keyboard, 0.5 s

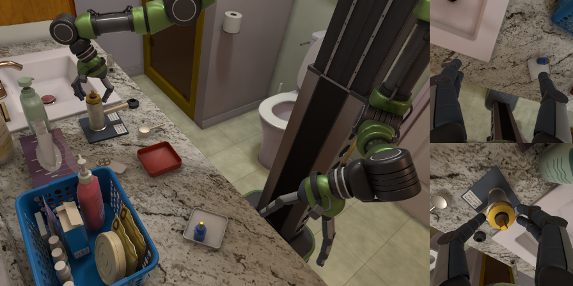R -337 632 873, -11 99 0, -99 -11 -1, 53, tips 0 -36 145, 12 34 146, -12 34 147. L 241 561 352, -27 94 -21, -78 -9 62, 126, tips 0 75 145, 12 -74 147, -12 -74 147. Base. Camera 776, 9 67 74, 99 -13 0

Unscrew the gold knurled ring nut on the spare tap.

R> r1 e57
